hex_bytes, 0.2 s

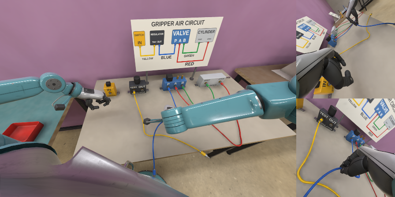R 90 458 250, 0 100 0, 27 0 96, 0, tips 14 41 125, 22 49 125, 3 47 124. L -248 428 313, 0 100 -1, -90 0 -44, 9, tips 18 -30 106, 18 -65 107, 7 -43 74. Base. Head 21 49. Camera 1407, 0 75 66, 100 0 0

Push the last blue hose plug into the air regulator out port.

7BC7B29A08058038BFFFF800800800800800800800800800800800800800800800E64800800800800800800800800800800800800800800
